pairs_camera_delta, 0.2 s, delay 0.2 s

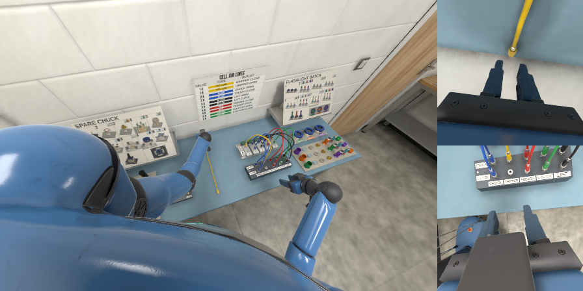R 341 174 732, -22 4 97, 92 -31 22, 45. L -117 -77 1062, -17 -16 97, -97 19 -14, 26. Base. Head 22 55. Camera 1733, 0 -57 -82

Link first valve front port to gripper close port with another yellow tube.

R: position x=+0 y=+0 z=+0 | L: position x=-2 y=+9 z=+27 rotation rx=+0.0 ry=+0.0 rz=-0.1 | base forward=+0 left=+0 turn_left=+0.0 | head pan=-0.1 tilt=+0.0
